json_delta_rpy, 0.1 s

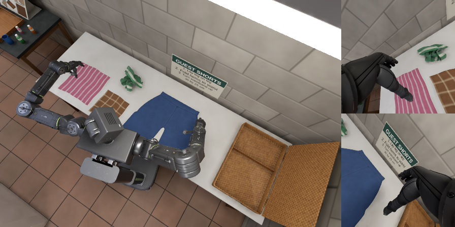R 320 -430 415, 0 0 -100, 100 0 0, 81, tips 13 -10 103, 18 89 104, 3 90 105, -11 90 102, -24 88 86. L 460 461 433, 0 0 -100, -100 0 0, 81, tips 13 10 103, 18 -89 104, 3 -90 105, -11 -90 102, -24 -88 86. Base. Camera -55 -340 1583, 33 8 -94, 30 -95 3

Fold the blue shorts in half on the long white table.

{"right": {"position": {"x": 0.2, "y": 0.3, "z": -5.0}}, "left": {"position": {"x": 0.2, "y": 0.3, "z": -4.2}}}
